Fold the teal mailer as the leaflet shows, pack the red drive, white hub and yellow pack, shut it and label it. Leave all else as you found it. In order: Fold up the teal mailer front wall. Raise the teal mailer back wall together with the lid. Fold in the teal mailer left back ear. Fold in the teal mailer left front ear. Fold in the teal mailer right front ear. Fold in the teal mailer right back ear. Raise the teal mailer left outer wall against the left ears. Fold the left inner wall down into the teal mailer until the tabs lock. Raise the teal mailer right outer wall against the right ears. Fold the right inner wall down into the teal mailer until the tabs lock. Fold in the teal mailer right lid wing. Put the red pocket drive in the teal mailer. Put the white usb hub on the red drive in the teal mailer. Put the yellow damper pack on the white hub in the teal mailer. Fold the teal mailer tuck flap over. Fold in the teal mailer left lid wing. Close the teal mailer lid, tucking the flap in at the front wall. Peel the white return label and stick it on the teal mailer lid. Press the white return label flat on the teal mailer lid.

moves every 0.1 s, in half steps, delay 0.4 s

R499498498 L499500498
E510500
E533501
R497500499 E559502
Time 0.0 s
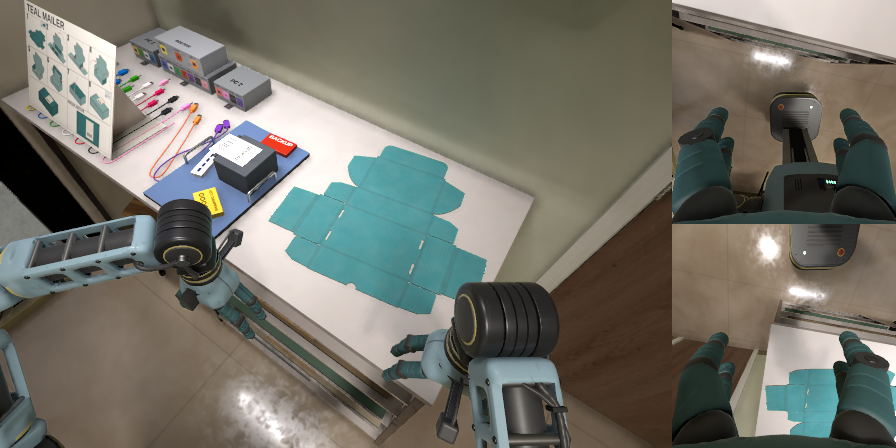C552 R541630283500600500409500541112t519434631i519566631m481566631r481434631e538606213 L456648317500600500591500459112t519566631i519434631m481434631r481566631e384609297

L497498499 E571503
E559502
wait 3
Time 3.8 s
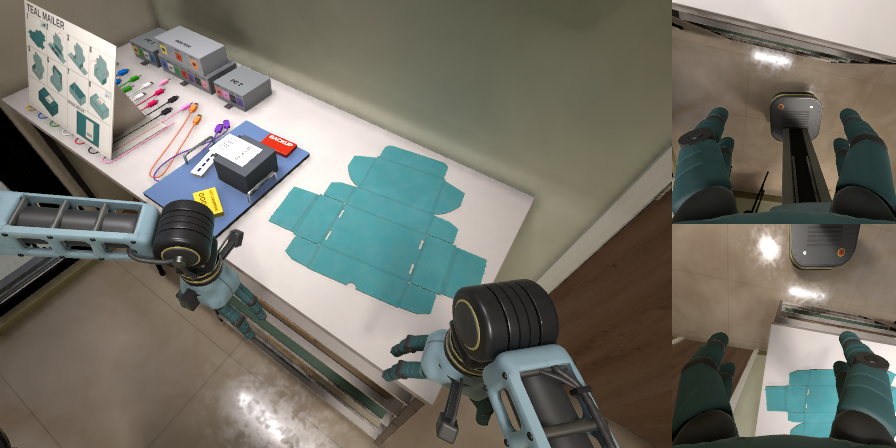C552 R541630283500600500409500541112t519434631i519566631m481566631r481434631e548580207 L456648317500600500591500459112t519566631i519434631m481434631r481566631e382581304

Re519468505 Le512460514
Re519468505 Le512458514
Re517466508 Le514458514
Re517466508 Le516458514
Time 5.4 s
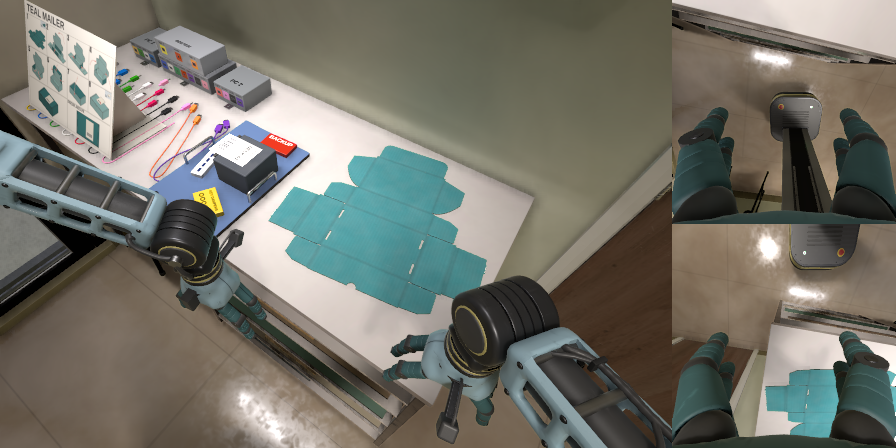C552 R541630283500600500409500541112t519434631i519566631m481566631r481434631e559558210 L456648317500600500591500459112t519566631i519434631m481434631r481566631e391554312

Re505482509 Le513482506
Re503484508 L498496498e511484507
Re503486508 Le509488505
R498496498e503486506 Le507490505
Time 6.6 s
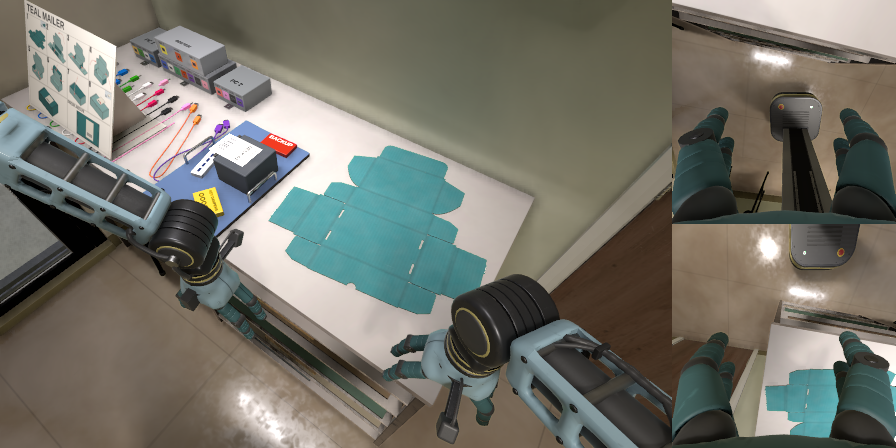C552 R541630283500600500409500541112t519434631i519566631m481566631r481434631e562549213 L456648317500600500591500459112t519566631i519434631m481434631r481566631e396545315

B536513448
B542515440
B542515440
B536513448
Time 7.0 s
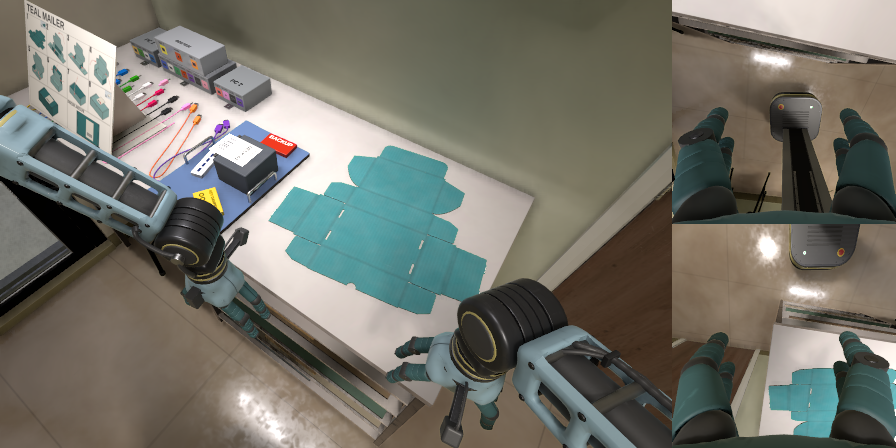C552 R543630281500600500410500544112t519434631i519566631m481566631r481434631e562549213 L460648318500600500590500456112t519566631i519434631m481434631r481566631e398545318

B525509463
B511504482
hold
hold
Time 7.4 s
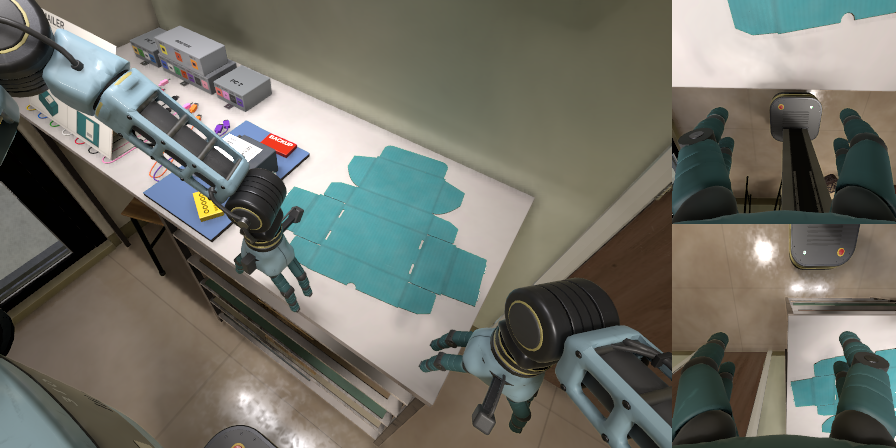C552 R555630283500600500419500558112t519434631i519566631m481566631r481434631e561549210 L479649333500600499581500442112t519566631i519434631m481434631r481566631e417545340

R497498497
hold
hold
hold
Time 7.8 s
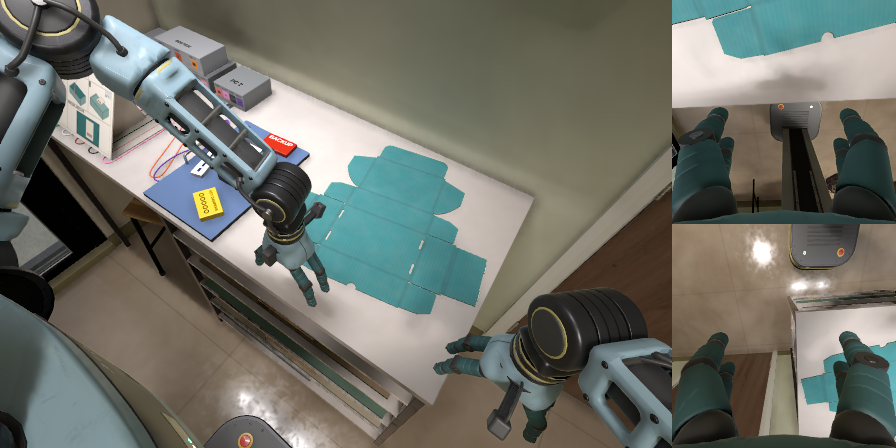C552 R558630280500600500422500562112t519434631i519566631m481566631r481434631e561549208 L485648334500600500578500438112t519566631i519434631m481434631r481566631e426545348

hold
hold
hold
hold
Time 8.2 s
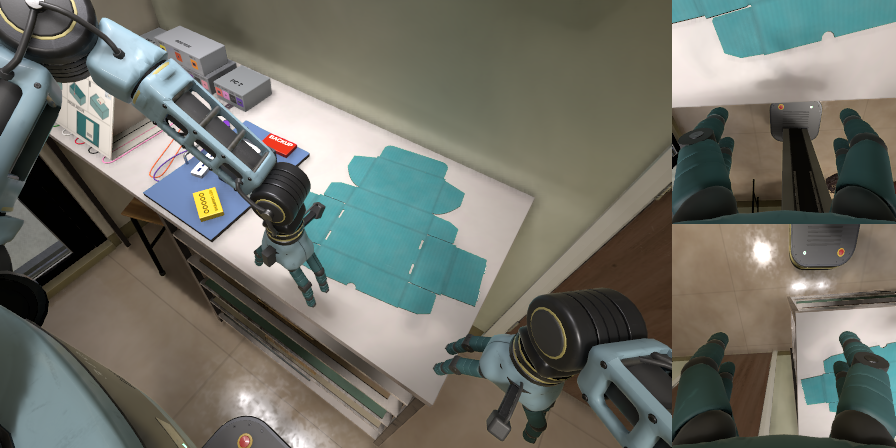C552 R559630281500600500421500562112t519434631i519566631m481566631r481434631e561549209 L485648335500600500578500438112t519566631i519434631m481434631r481566631e426545348

hold
E497507
E490529
E480558
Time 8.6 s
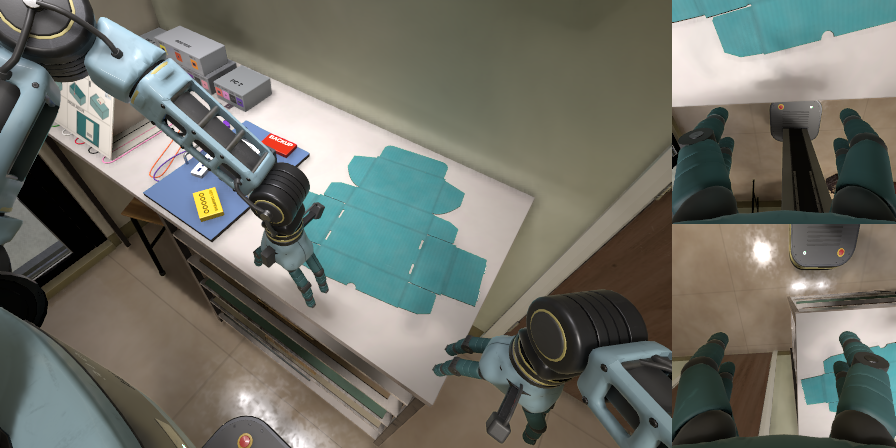C552 R558630280500600500422500562112t519434631i519566631m481566631r481434631e561549208 L485648334500600500578500438112t519566631i519434631m481434631r481566631e426545348

E472581
E471583
E478563
hold
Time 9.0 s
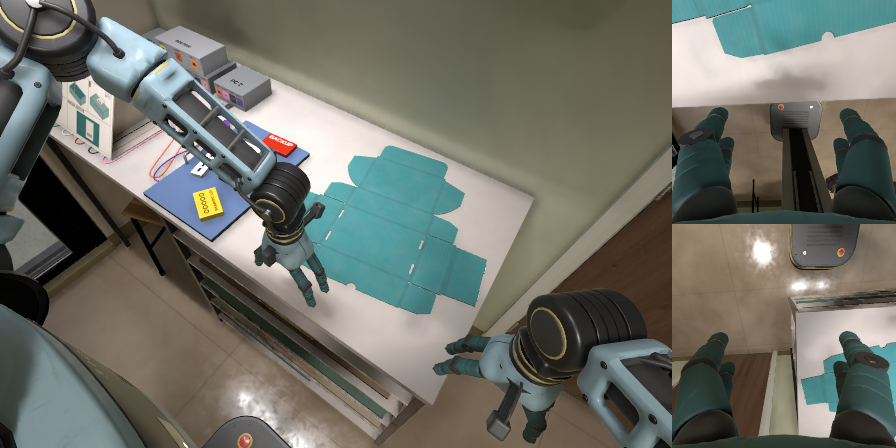C552 R558630281500600500422500562112t519434631i519566631m481566631r481434631e561549208 L485648334500600500578500438112t519566631i519434631m481434631r481566631e426545348

hold
hold
hold
hold
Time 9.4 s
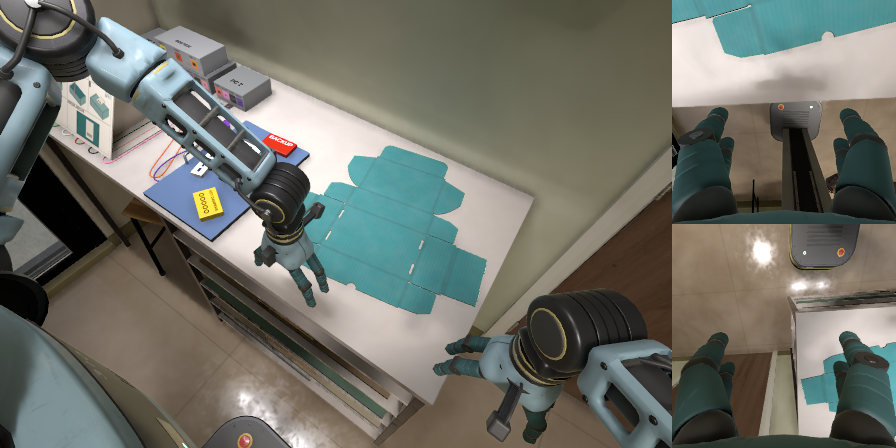C552 R558630281500600500422500562112t519434631i519566631m481566631r481434631e561549208 L485648334500600500578500438112t519566631i519434631m481434631r481566631e426545348

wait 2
L500498500
L508498498501494497500e504508502
L522498499502486496500e508516507
L538496498504474491500e512526509
L558494501506460487500e517536513
L575490502505446481500e520544514
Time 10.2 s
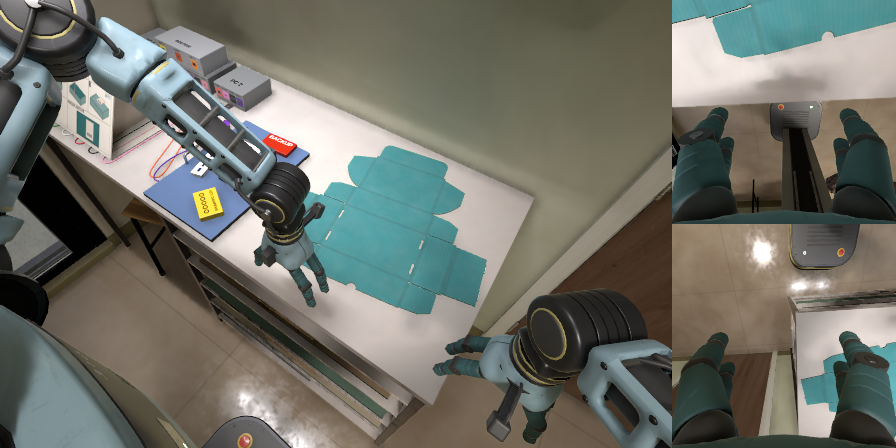C552 R558630281500600500422500562112t519434631i519566631m481566631r481434631e561549208 L485648334500600500578500438112t519566631i519434631m481434631r481566631e426545348

L593484504505432476500e523556516
L605478508502418468500e524568518
L613472515499402463500e524580518
L616466527494386457500e523588516
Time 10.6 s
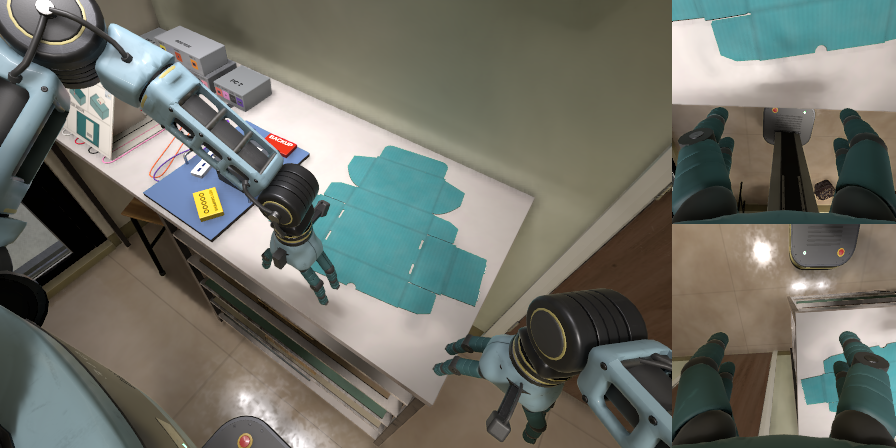C552 R558630281500600500422500562112t519434631i519566631m481566631r481434631e561549208 L490648334503600502585498448112t519566631i519434631m481434631r481566631e428548349

L613462543487372454500e517592513
L604460560480360449500e515596510
L588464579474350448500e515598505
Re500498504 L568472597468342449500e508600502
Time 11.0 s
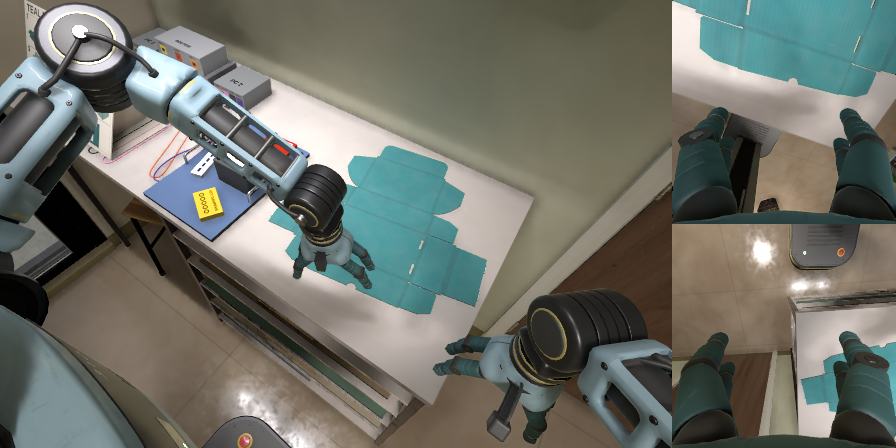C552 R558630281500600500422500562112t519434631i519566631m481566631r481434631e561549208 L507645336515598508598486487112t519566631i519434631m481434631r481566631e432558352

L542484612464338449500e505602497
L516500623463336452500e499596494
L490516629465340456500e495590491
L469532625468348461500e493582488
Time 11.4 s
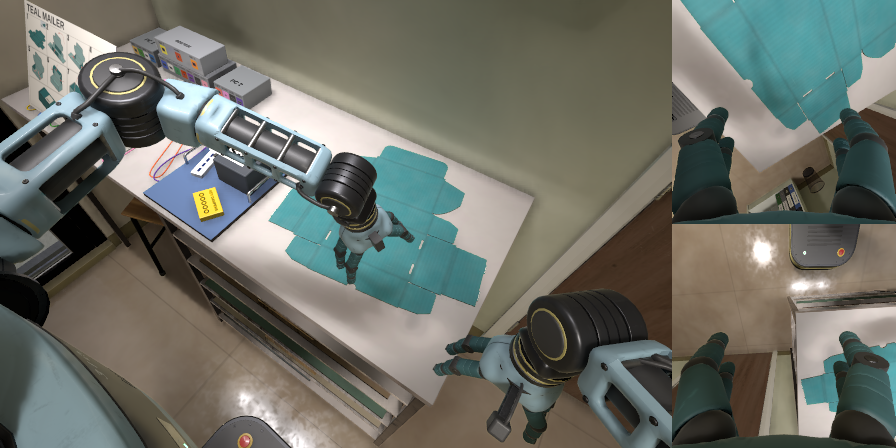C552 R558630281500600500422500562112t519434631i519566631m481566631r481434631e561549208 L525638344531594517574465558112t519566631i519434631m481434631r481566631e435573354

L451542614472360468500e492576486
L442548599476374475500e491566484
L441550581481394479500e492556486
L446544562486414485500e493542488
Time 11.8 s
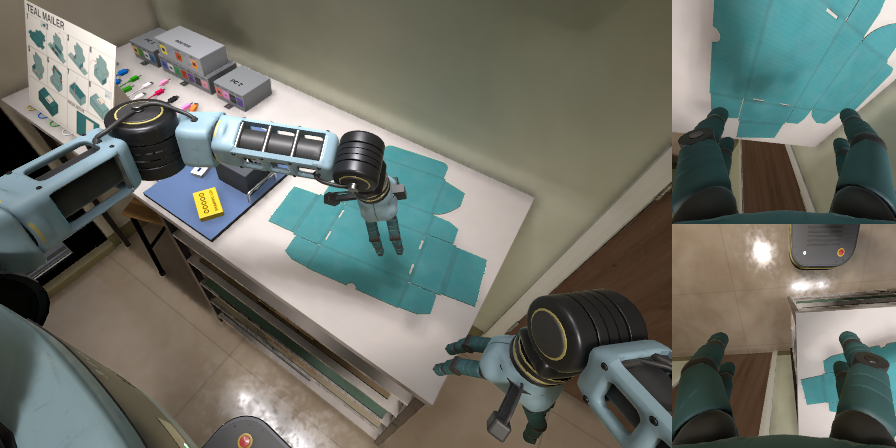C552 R558630281500600500422500562112t519434631i519566631m481566631r481434631e561549208 L531637363534590528490474596112t519566631i519434631m481434631r481566631e435588353

L456534544491438489500e495530491
L471520526494462494500e499518494
L484510512
hold
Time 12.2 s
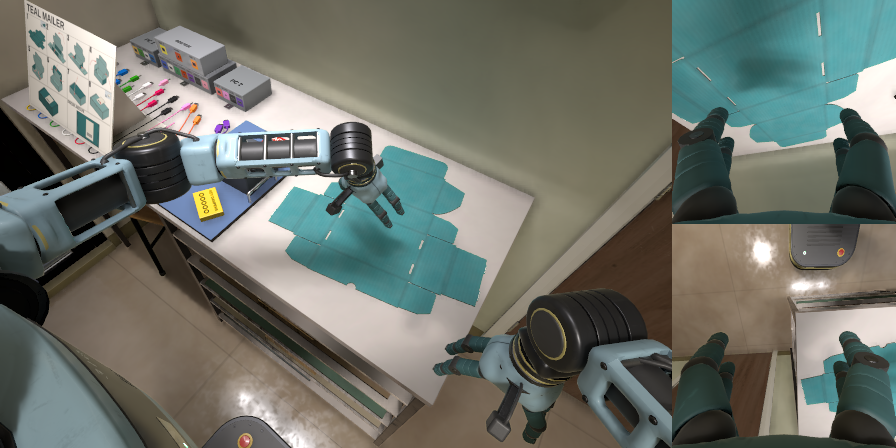C552 R558630281500600500422500562112t519434631i519566631m481566631r481434631e561549208 L523644380524590536425494566112t519566631i519434631m481434631r481566631e433599351

hold
hold
hold
hold
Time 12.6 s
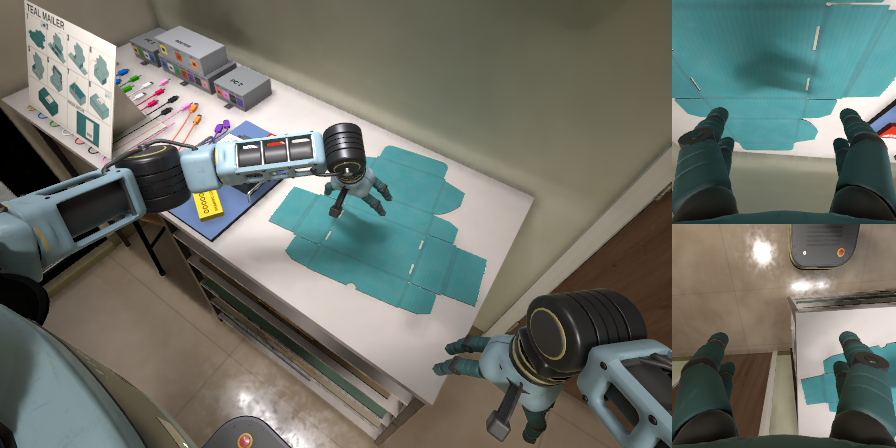C552 R558630281500600500422500562112t519434631i519566631m481566631r481434631e561549208 L518649386518591538410500543112t519566631i519434631m481434631r481566631e432603350

L496498498
hold
L495498499
hold
L496498498
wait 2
